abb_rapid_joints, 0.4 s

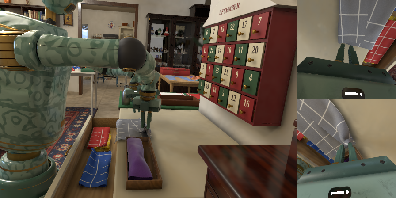R joints 108 13 -109 92 117 -82 33, 520 -19 810, 0 4 -100, 92 -38 -1, 14. L joints 74 53 -70 117 102 -109 4, 498 237 806, 11 -2 -99, -99 1 -11, 14. Torso joints 224. Base. Camera 415 -885 1118, 12 97 -21, 99 -11 6
T_ROB_R: MoveAbsJ [107.5,13.4,-109.3,91.9,116.5,-82.2,33.3], vmax, fine, tool0;
T_ROB_R: g_MoveTo 13.6;
T_ROB_L: MoveAbsJ [74.4,53.3,-70.4,116.9,102.4,-108.9,4.4], vmax, fine, tool0;
T_ROB_L: g_MoveTo 14.0;
Set_torso [223.8];
Set_base [0.0,0.0,0.0];

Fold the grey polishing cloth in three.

T_ROB_R: MoveAbsJ [105.5,11.8,-107.3,88.0,116.7,-85.8,19.6], vmax, fine, tool0;
T_ROB_L: MoveAbsJ [76.3,50.2,-70.9,110.1,106.9,-110.9,1.9], vmax, fine, tool0;
